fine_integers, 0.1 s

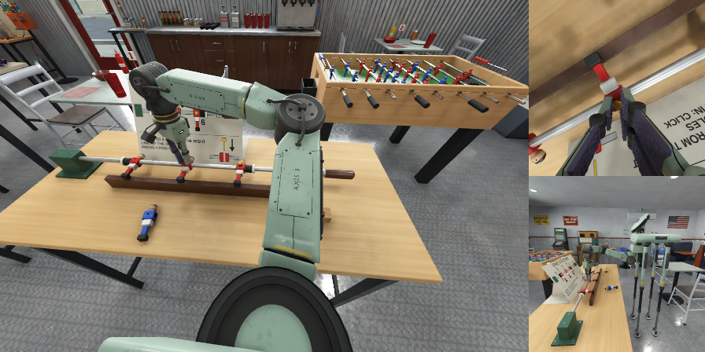R 655 323 92, 0 1 -100, 48 88 1, 10. Base. Camera 233 7 494, 67 7 -74, 10 -99 0
65519,32281,9199,-7826,-30359,-165,968,0,0,0

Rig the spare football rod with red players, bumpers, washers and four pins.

65628,32191,9099,-7806,-30280,-117,2488,3,4,4
